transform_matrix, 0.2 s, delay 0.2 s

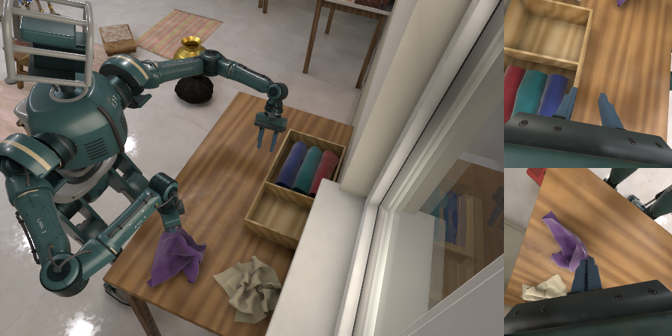R 387 -112 141, 0 -1 -100, -71 71 0, 2. L 528 327 157, 6 -50 -87, -100 0 -6, 40. Base. Camera 780 -563 1102, -21 62 -76, 92 39 6
right matrix: -0.708 -0.706 -0.002 0.387 -0.706 0.708 -0.006 -0.112 0.006 -0.003 -1.000 0.141; gripper: 0.002
left matrix: -0.030 -0.998 0.058 0.528 -0.868 -0.003 -0.496 0.327 0.495 -0.065 -0.867 0.157; gripper: 0.040
base: 0.000 0.000 0.000

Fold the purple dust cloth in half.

right matrix: -0.580 -0.814 -0.008 0.397 -0.814 0.580 -0.011 -0.102 0.014 0.000 -1.000 0.195; gripper: 0.003
left matrix: -0.032 -0.999 0.036 0.498 -0.736 0.000 -0.677 0.292 0.676 -0.048 -0.735 0.160
